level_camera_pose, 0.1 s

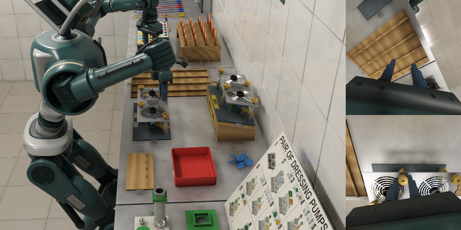R -38 842 1584, 1 100 -2, 29 -2 -96, 23. L -100 765 1894, -1 100 0, -75 -1 67, 42. Base. Camera 942, 0 51 86, 100 0 0
R491710646501600498529498404023 L475691724499600500425499567042 B500500500

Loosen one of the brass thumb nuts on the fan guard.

R491710647501600499573498431000
